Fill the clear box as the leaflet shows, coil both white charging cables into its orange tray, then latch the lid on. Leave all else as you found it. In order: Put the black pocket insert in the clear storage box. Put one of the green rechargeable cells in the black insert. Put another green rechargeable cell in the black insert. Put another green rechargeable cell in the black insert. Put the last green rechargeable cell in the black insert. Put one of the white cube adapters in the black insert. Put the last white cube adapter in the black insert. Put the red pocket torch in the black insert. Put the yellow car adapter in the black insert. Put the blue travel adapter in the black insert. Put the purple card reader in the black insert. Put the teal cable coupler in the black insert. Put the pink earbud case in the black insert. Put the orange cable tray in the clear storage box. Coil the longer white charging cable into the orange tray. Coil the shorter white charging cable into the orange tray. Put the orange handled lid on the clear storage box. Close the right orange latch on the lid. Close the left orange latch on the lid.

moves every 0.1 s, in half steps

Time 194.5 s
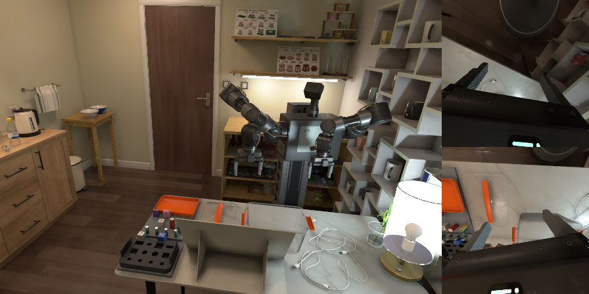C521 R537648542500600500599500513110e514558598 L642667579500600500599500513110e697571567

hold
R500498500 L500498500
R500490500e500492500 L500492500e500492500
R500482500e500482500 L500482500e500482500
R500472500e500472500 L500472500e500472500
R502464501e500464500 L502464501e500464500
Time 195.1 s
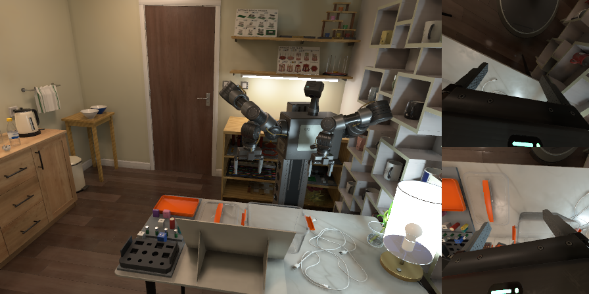C521 R537645542500600500599500513110e514555598 L642664579500600500599500513110e697567567

R502456501e500458500 L502456501e500458500
R500448500e501452503 L502448501e502452501
R500446500e502450504 L500446500e502450504
R500450500e501452503 L500450500e501452503
R501454503e500454500 L499454502e499454502
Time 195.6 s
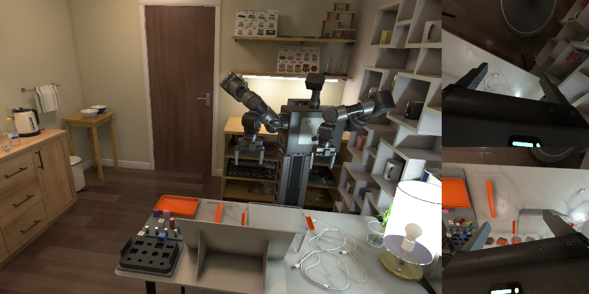C521 R537632542500600500599500513110e515543598 L642651578500600500599500513110e698555567

R502456501e500456500 L500456500e500456500
R500456500e500456500 L500458500e500456500
R500456500e500458500 L502458501e500458500
R500458500e500458500 L502458501e500458500
R500460500e498458499 L500458500e500458500
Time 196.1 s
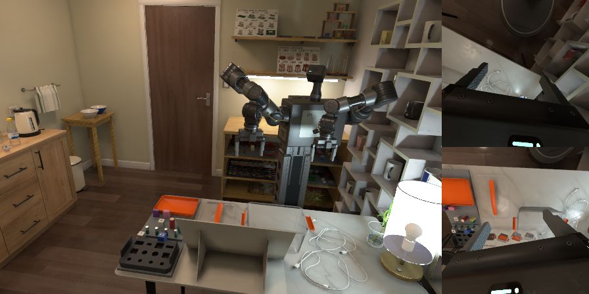C521 R537621542500600500599500513110e515532598 L642640579500600500599500513110e698544567

R502458501e500456500 L500456500e500456500
R502456501e500456500 L500456500e500458500
R500456500e500456500 L500458500e500458500
R500454500e500456500 L502456501e500456500
R500456500e500456500 L502456501e500456500
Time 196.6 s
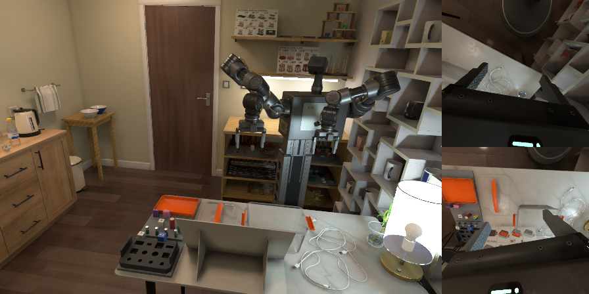C521 R537610542500600500599500513110e515521598 L642629579500600500599500513110e697533567

R500458500e498458499 L500456500e500458500
R502458501e500458500 L500458500e500458500
R502458501e500458500 L500458500e500458500
R500456500e500456500 L500456500e500458500
R500454500e500456500 L502456501e500456500
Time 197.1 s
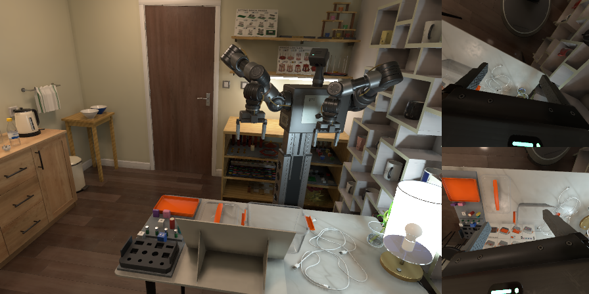C521 R537599542500600500599500513110e515510598 L642618578500600500599500513110e698523567

R500454500e500456500 L500456500e500456500
R502458501e500458500 L500458500e500456500
R500460500e500458500 L500458500e498458499
R500458500e500458500 L502458501e498458499
R500456500e500458500 L502458501e500458500
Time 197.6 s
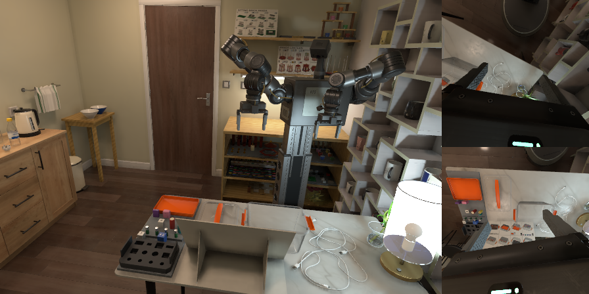C521 R537588542500600500599500513110e515499598 L642607578500600500599500513110e697512567

R502456501e500458500 L499456502e500458500
R502458501e500458500 L500458500e500458500
R502462501e498460499 L500462500e498460499
R500466500e498462496 L500468500e498464496
R500476500e498468496 L500476500e496472495
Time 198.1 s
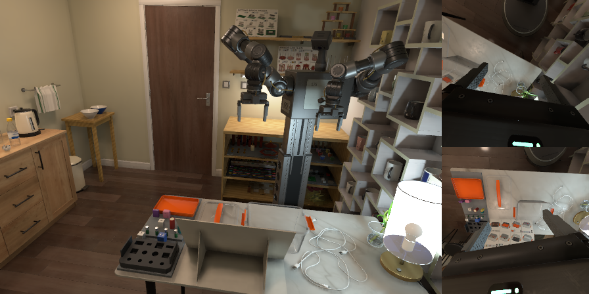C521 R537578542500600500599500513110e514489598 L642597579500600500599500513110e697501567

R500484500e498480499 L500484500e499482497
hold
hold
R500498500
L502498501
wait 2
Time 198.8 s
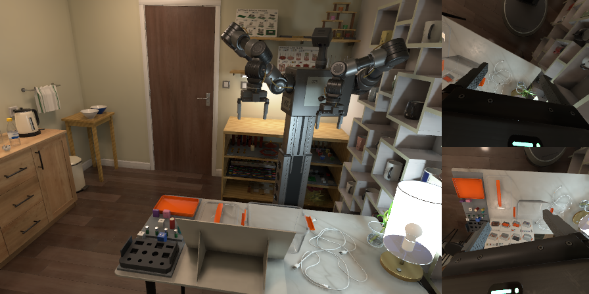C521 R537576542500600500599500513110e514487598 L642596579500600500599500513110e697499567

B500500498
B502500494
B504500487
B506500481
B507500474
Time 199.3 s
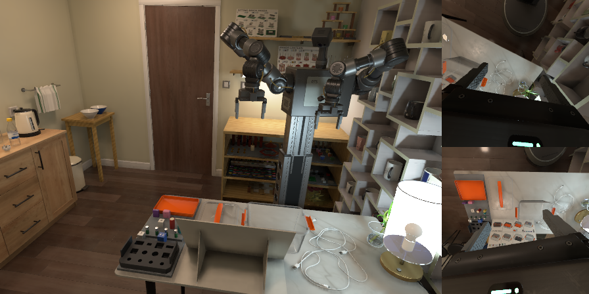C521 R534576544500600500600500510110e513487600 L640595577500600500600500509110e694499563

R497500501 B509500468
B511500461
B513499456
B514499451
L498500499 B516499446
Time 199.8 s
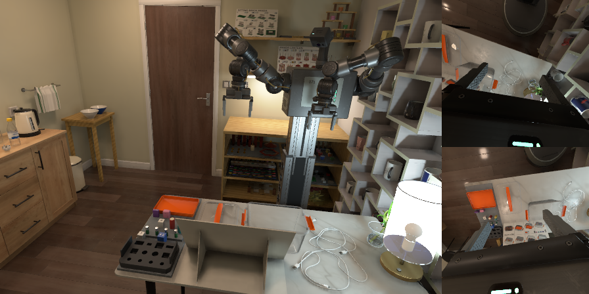C521 R519576556500600500600500495110e506487614 L629595573500600500600500495110e680499551

R497500501 B518499441
B519499436
B520499431
B521499427
B522498423
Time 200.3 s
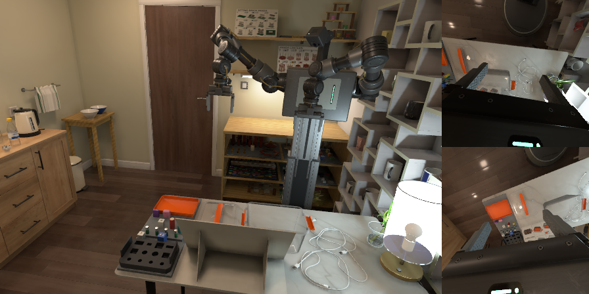C521 R498576578500600500596500472110e499487638 L609596568500600500596500471110e654499535

L499498502 B523498420
B524498418
B525498417
B525498415
B526498412
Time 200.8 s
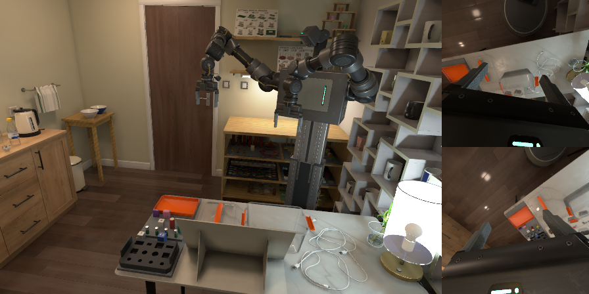C521 R480576612500600500583500444110e500487669 L583595570500600500583500444110e617499525

R501500503 B526498413
L501500503 B526498411
B525498412
B525498413
B526498413
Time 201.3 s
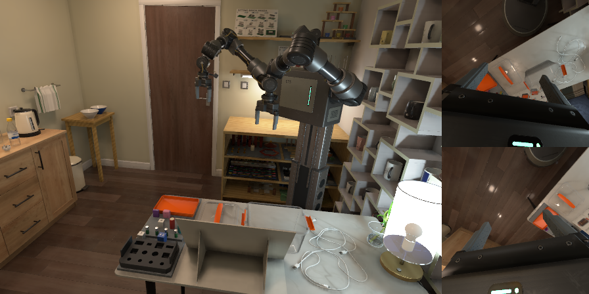C521 R474576653500600500561500421110e511487701 L558595580500600500561500421110e575499527

B525498416
B524498417
B523498419
R502498501 B523498422
B522498427
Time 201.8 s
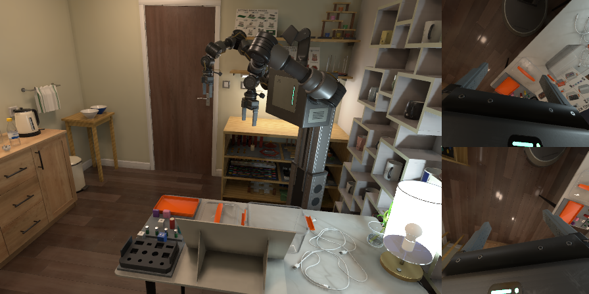C521 R480576690500600500535500406110e529487725 L539595596500600500535500406110e539499540

B521498429
B519498435
B518498438
R501500498 B517498444
B515498449
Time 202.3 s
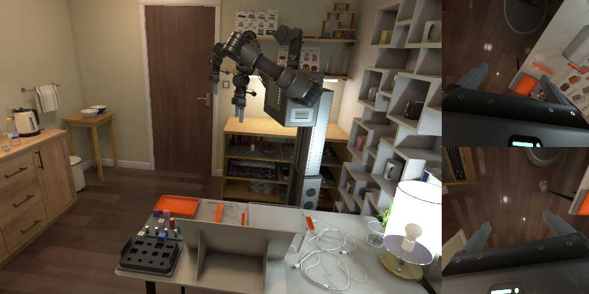C521 R492576718500600500512500401110e548487740 L527595613500600500511500401110e514499558

L501500498 B513499454
R499498497 B512499460
B510499465
B508499471
B506499477
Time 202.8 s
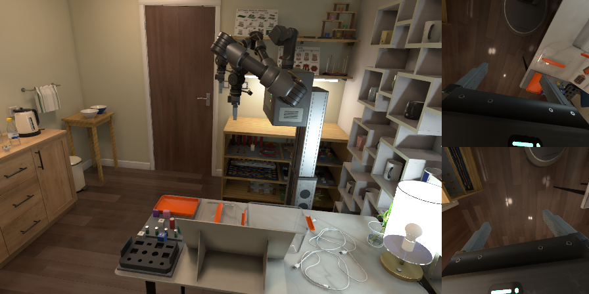C521 R502576733500600500498500400110e561487747 L522596623500600500497500400110e502499571

L501498498 B505499484
R499498497 B503499490
hold
L500500496 B500499502
B501499509
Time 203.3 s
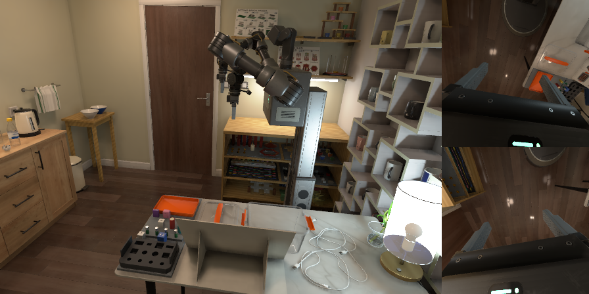C521 R504576735500600500495500400110e563487748 L521595625500600500494500400110e499499573

L501500498 B503499516
B504499523
R497502498 B506499530
B507499537
R498500496 B508499543
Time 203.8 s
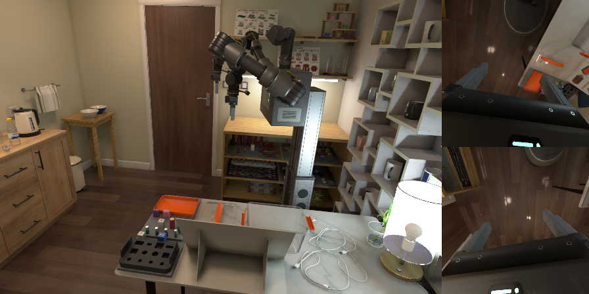C521 R492576727500600500503500400110e549487744 L518595619500600500503500400110e500499565

B508499548
L500500496 B510500553
B511500559
R499500497 B512500564
R498500496 B513500570
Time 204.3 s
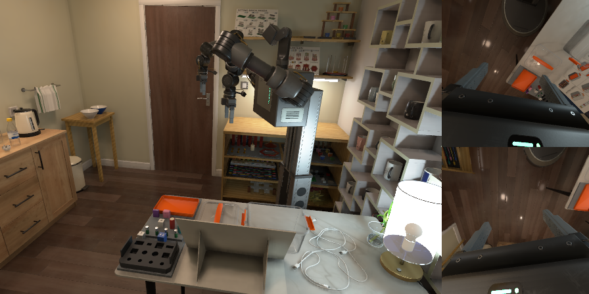C521 R467576704500600500522500402110e520487732 L513595603500600500521500402110e505499547

B513500574
B514500580
B515500583
B516501586
R501498498 B517501591
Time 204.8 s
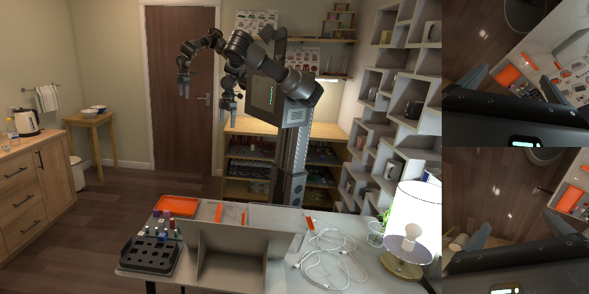C521 R439576666500600500547500412110e483487706 L510595580500600500546500411110e518499524

B517501593
B517501594
B517501595
B517501596
B517501596
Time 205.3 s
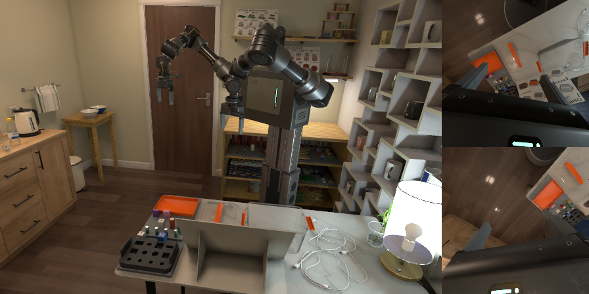C521 R421576612500600500572500431110e451486665 L516596553500600500572500430110e541499503

B518501596
B518501596
R501500498 B518501596
B517501594
B517501592
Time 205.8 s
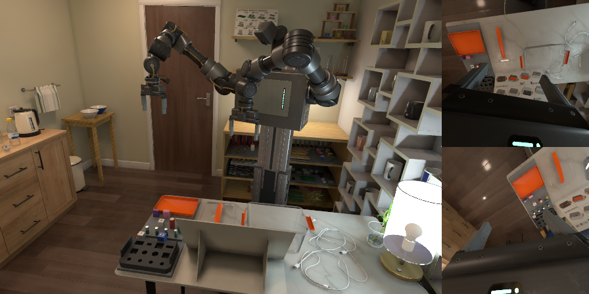C521 R421576555500600500590500457110e433486615 L529596529500600500590500456110e569499489

B516501590
B516501586
B515501582
B515501578
R499500502 B514501574
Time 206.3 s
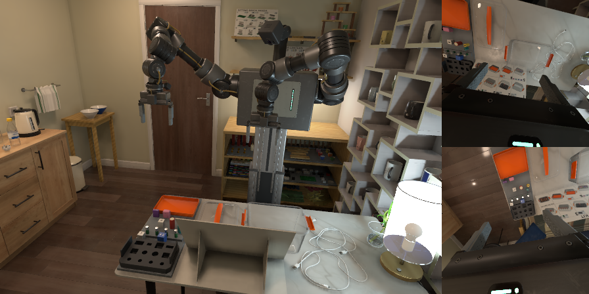C521 R437576506500600500599500484110e431486566 L548595512500600500599500484110e597499485

B513501568
B512501564
B511501558
R500498504 B509501552
B508501545
